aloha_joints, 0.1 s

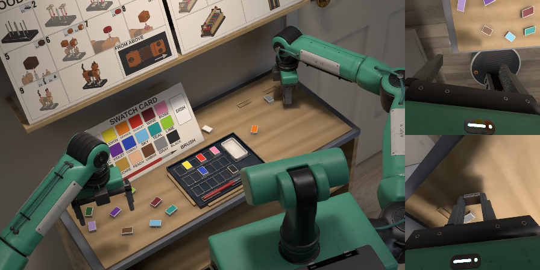R joints 101 32 -104 63 -78 87 -46, 749 -285 40, 0 0 -100, -96 26 0, 29. L joints 107 72 -77 126 113 -110 59, 402 340 167, 0 0 -100, 0 -100 0, 110. Torso joints 440. Base. Camera -605 333 1331, 70 -17 -70, -32 -95 -8
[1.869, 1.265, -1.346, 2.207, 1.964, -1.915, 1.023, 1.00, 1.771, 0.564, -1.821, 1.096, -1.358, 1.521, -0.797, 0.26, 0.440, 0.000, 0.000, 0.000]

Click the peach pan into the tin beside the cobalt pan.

[1.869, 1.265, -1.346, 2.207, 1.964, -1.915, 1.023, 1.00, 1.787, 0.569, -1.814, 1.156, -1.356, 1.530, -0.786, 0.16, 0.440, 0.000, 0.000, 0.000]
